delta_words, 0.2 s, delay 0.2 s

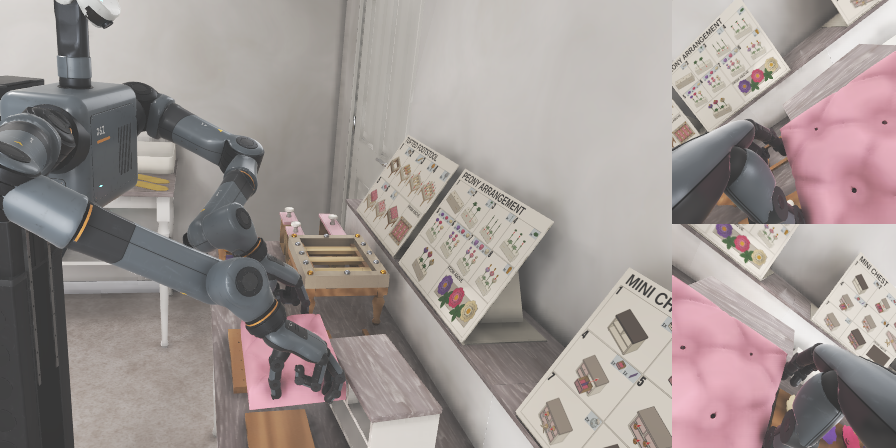R -10 572 853, 1 100 -1, 100 -1 8, 66, tips 15 7 124, 27 89 126, 6 91 125, -13 41 61. L -64 574 1110, 1 100 0, -95 1 -32, 45, tips 15 -5 124, 27 -89 125, 6 -44 71, -13 -41 64. Base. Camera 759, 3 32 95, 100 -8 0

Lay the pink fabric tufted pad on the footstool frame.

R right 12 up 23 away 86 ccw 1 open 7t501495500i500503499m500500500r500500503 L right 12 up 24 away 78 cw 1 open 4t501502500i500499500m500500501r500501501 B500500500
